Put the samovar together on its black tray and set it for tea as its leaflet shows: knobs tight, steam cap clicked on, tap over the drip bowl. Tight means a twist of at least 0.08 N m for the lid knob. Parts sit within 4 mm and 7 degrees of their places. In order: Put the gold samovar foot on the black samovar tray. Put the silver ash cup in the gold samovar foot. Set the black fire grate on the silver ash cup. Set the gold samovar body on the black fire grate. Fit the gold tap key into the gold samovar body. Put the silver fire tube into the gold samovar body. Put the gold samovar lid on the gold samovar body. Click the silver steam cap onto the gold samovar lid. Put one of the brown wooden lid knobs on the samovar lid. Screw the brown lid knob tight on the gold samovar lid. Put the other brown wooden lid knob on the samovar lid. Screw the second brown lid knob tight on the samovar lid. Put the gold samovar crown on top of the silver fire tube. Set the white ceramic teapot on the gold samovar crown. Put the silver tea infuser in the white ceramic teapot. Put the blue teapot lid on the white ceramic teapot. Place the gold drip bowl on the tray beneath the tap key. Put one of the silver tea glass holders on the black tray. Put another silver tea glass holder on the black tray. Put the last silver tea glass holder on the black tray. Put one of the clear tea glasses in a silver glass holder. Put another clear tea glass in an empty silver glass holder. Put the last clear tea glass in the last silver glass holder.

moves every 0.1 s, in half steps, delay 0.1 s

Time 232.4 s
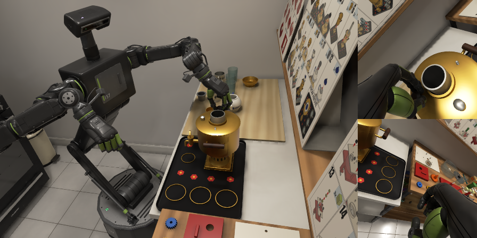C534 R425640421500600500584500445008t517531606i518564608m507543574r490541566l478539560e333613413 L523642475499600500415500553006t519460622i522446623m506433625r490457556l478458551e501608565

L505494509500556500500t498485494i500503499m500510497
L505496509497550501500
L504496506497532501500
L502496505500512500500i499504499m499510497
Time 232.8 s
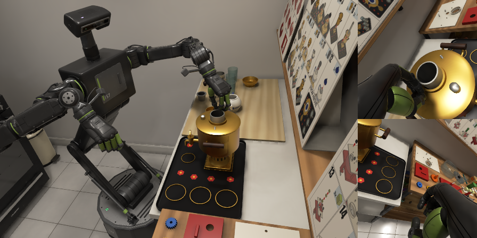C534 R425640421500600500584500445008t517531606i518564608m507543574r490541566l478539560e334613413 L524642475500600500440500580002t522457621i523446623m507434624r490457556l478458551e501610570

hold
hold
L498498504500500500500t496487495i500506498
Lm500510496
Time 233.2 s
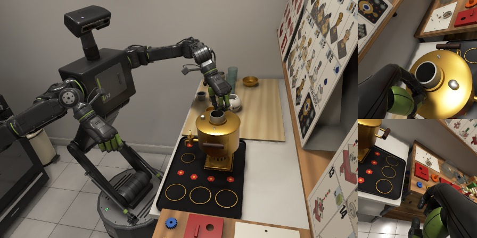C534 R425640421500600500584500445008t517531606i518564608m507543574r490541566l478539560e333613413 L524642475500600500443500582001t521456621i522446623m506435625r490457556l478458551e501610570

hold
Lt496486494i499506498m500511496
L498498504500500500500
hold
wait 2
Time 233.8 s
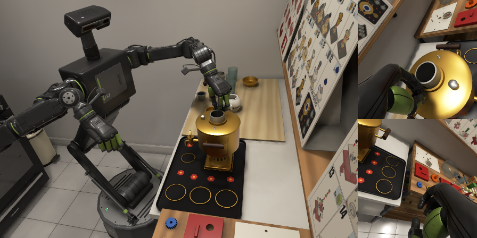C534 R425640421500600500584500445008t517531606i518564608m507543574r490541566l478539560e333613413 L524642475500600499443501582001t521456622i523446624m506435625r490457556l478458551e502610570

Lt496487494m499512496
L502498505502498501500t496491495i499503498m499510496r500500501l500500501
L503498508502488501500t494504499i501494500m500504498r500502504l501502503
L502498505502450501500t494517502i501485502m501497500r500502508l501503505e496496479
L502498505500410500500t493521502i502483502m500496500r500502508l500501504
L503500503501390498500t493520502i501483502m500497500l500501503
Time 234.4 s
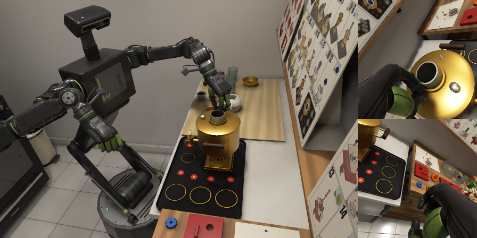C534 R425640421500600500584500445008t517531606i518564608m507543574r490541566l478539560e333613413 L524642475499600500425499566017t518466623i523438625m507431625r490459562l479461555e501609565

L502498501501386498500t497501501i500501501m500501500r500501503l500500504
L500500500501388498500t500495501i500503501m500501500
L500500500501396498500i500506500r500500501e462482404
L499498502503434499500t501495500i500507499
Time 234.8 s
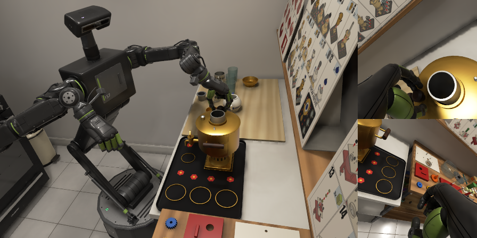C534 R425640421500600500584500445008t517531606i518564608m507543574r490541566l478539560e334613413 L525642475500600499401499489027t514473624i524432626m507428626r490460566l478461559e495606547

Lt501495500i500508499
L498498504500498500500i500502500
Lt500496500
L497498503500502500500t500497499i499505499m500503499
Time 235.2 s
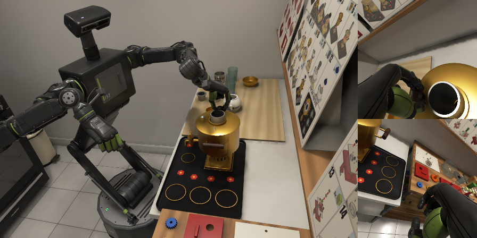C534 R425640421500600500584500445008t517531606i518564608m507543574r490541566l478539560e334613413 L525642475500600500404500470021t515468625i525436626m506429626r490460566l478461559e493605544

Lt501489496i498510497m500507498r500500498l501500498
Lt501485495i498512497m500509497r500500497
Li498510497r500500497l501499497
L498498504500504500500r500500497
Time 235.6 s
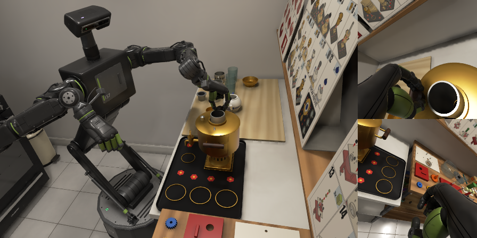C534 R425640421500600500584500445008t517531606i518564608m507543574r490541566l478539560e333613413 L525642475500600500404500471017t515466624i524438626m506431625r490460564l479461557e493605544

L498498504500524500500r500500497l501500498
L498498505499544502500r500500497l500500498e518498543
L498498505499554502500t501485495r500500497l500500498
L498498505500556500500t499484494i498510496m500509497r500500497l500500498
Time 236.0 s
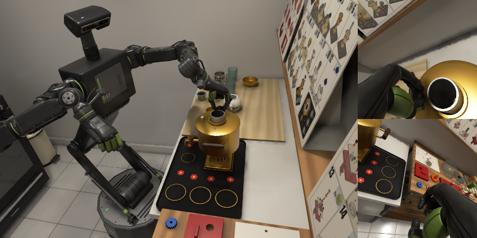C534 R425640421500600500584500445008t517531606i518564608m507543574r490541566l478539560e333613413 L525642475500600500400500493016t517466624i524438626m506431625r490460561l479460555e496605551

L499498506500556500500t498482493i498510496m499510496r500499497l500499498
L499496506497556501500t498482493m499511496l500499498
L501496507497556501500t497483493i499507498m500512496e513506550
L503496508500556500500m500512496r499499499l500499499
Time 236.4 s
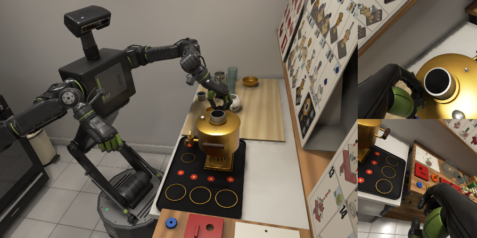C534 R425640421500600500584500445008t517531606i518564608m507543574r490541566l478539560e333613413 L524642475499600500406500534010t518462623i523444624m505432625r490459558l479459552e500607561

L505496509500556500500
L505496509497554501500t495485494i500501500m500512496r500499499
L505496509497556501500t499485494i499504499m500510497r500499499
L505494509500552500500
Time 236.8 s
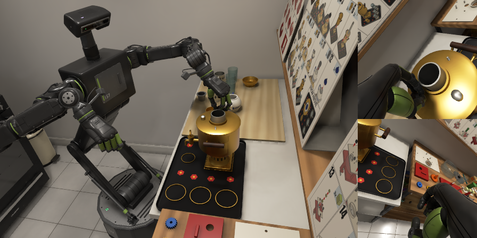C534 R425640421500600500584500445008t517531606i518564608m507543574r490541566l478539560e333613413 L524642475499600500424499565004t519459622i522447623m506434624r490458557l478458551e501609567

L506494507500532500500t498485494i499505498m499510497r500499499
hold
L504496506i500506498
Lt497486494m500510496
